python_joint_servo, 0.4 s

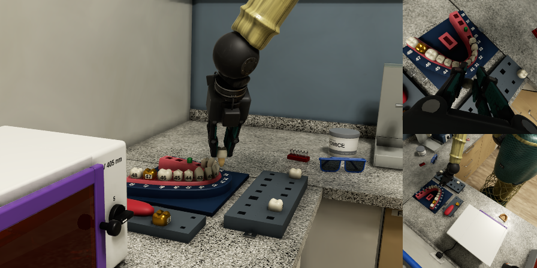R joints 146 0 18 116 -74 -34 116, 738 -143 138, 39 -31 -87, -61 -79 0, 22. Torso joints 666. Base. Camera 117 578 380, 67 -71 -23, -72 -69 2
arm.servo_j([2.541, -0.003, 0.311, 2.016, -1.297, -0.598, 2.027])
arm.gripper.move(0.022)
torso.move(0.666)
base.move(0.000, 0.000, 0.000)

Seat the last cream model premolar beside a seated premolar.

arm.servo_j([2.451, 0.209, 0.283, 1.874, -1.451, -0.433, 1.493])
arm.gripper.move(0.000)
